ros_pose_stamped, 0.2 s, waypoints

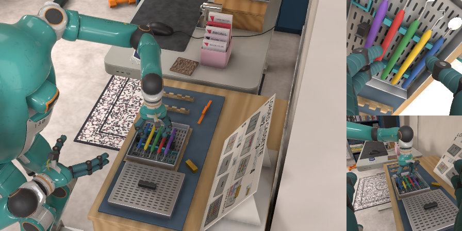R 402 -214 1045, 22 97 -7, 97 -22 -1, 126, tips 0 -75 146, 12 74 147, -12 74 147. L 479 131 812, -3 5 -100, -87 -49 0, 56, tips 0 37 145, 12 -36 147, -12 -36 147. Base. Camera 968 -1088 2110, -24 69 -68, 95 32 0
right_pose: {position: {x: 0.4020, y: -0.2136, z: 1.0455}, orientation: {x: -0.575, y: -0.451, z: -0.531, w: 0.429}}
right_gripper: {position: 0.1261}
right_thumb: {thumb_x: 0.0000, thumb_y: -0.0749, thumb_z: 0.1456}
right_index: {index_x: 0.0115, index_y: 0.0736, index_z: 0.1467}
right_middle: {middle_x: -0.0115, middle_y: 0.0736, middle_z: 0.1467}
left_pose: {position: {x: 0.4795, y: 0.1312, z: 0.8117}, orientation: {x: -0.864, y: 0.503, z: 0.024, w: 0.015}}
left_gripper: {position: 0.0564}
left_thumb: {thumb_x: 0.0000, thumb_y: 0.0374, thumb_z: 0.1455}
left_index: {index_x: 0.0115, index_y: -0.0363, index_z: 0.1470}
left_middle: {middle_x: -0.0115, middle_y: -0.0358, middle_z: 0.1468}
base: {forward: 0.0000, left: 0.0000, turn_left: 0.000}

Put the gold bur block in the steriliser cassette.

right_pose: {position: {x: 0.4018, y: -0.2136, z: 1.0456}, orientation: {x: -0.575, y: -0.452, z: -0.531, w: 0.429}}
left_pose: {position: {x: 0.5058, y: 0.1182, z: 0.8128}, orientation: {x: -0.927, y: 0.371, z: -0.013, w: 0.058}}
left_gripper: {position: 0.0572}
left_thumb: {thumb_x: 0.0000, thumb_y: 0.0375, thumb_z: 0.1456}
left_index: {index_x: 0.0115, index_y: -0.0370, index_z: 0.1470}
left_middle: {middle_x: -0.0115, middle_y: -0.0364, middle_z: 0.1468}
base: {forward: 0.0000, left: 0.0001, turn_left: 0.000}
